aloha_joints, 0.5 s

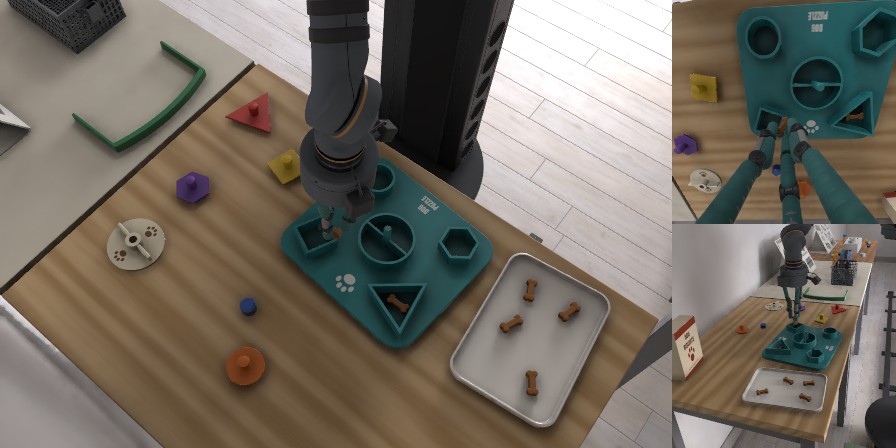R joints 28 -70 58 81 -17 48 -2, 533 205 97, 2 -5 -100, -58 81 -6, 19. Torso joints 850. Camera 894 525 996, -35 -31 -88, -63 78 -2
[0.493, -1.226, 1.020, 1.419, -0.303, 0.841, -0.042, 0.15, 0.850]

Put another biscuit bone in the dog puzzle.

[0.579, -1.215, 1.024, 1.443, -0.203, 0.791, 0.084, 0.00, 0.850]
